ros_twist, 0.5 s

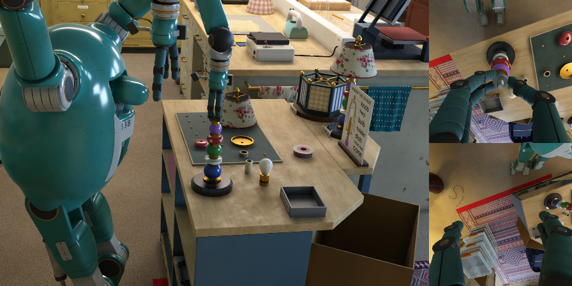R 308 -314 1248, 0 0 -100, 0 100 0, 126, tips 0 -75 146, 12 74 147, -12 74 147. L 391 108 1013, 0 0 -100, 7 100 0, 17, tips 0 19 145, 12 -14 147, -12 -15 146. Base. Camera 530 -1464 1651, -8 90 -42, 99 12 6

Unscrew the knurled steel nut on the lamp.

right_twist: {linear: {x: 0.000, y: 0.000, z: 0.000}, angular: {x: 0.00, y: 0.00, z: 0.00}}
right_gripper: {position: 0.126}
right_thumb: {thumb_x: 0.000, thumb_y: 0.000, thumb_z: 0.000}
right_index: {index_x: 0.000, index_y: 0.000, index_z: 0.000}
right_middle: {middle_x: 0.000, middle_y: 0.000, middle_z: 0.000}
left_twist: {linear: {x: 0.000, y: 0.001, z: 0.000}, angular: {x: 0.00, y: 0.00, z: -1.29}}
left_gripper: {position: 0.032}
left_thumb: {thumb_x: 0.000, thumb_y: 0.026, thumb_z: 0.004}
left_index: {index_x: 0.000, index_y: -0.026, index_z: 0.004}
left_middle: {middle_x: 0.000, middle_y: -0.023, middle_z: 0.003}
cmd_vel: {linear: {x: 0.000, y: 0.000}, angular: {z: 0.000}}
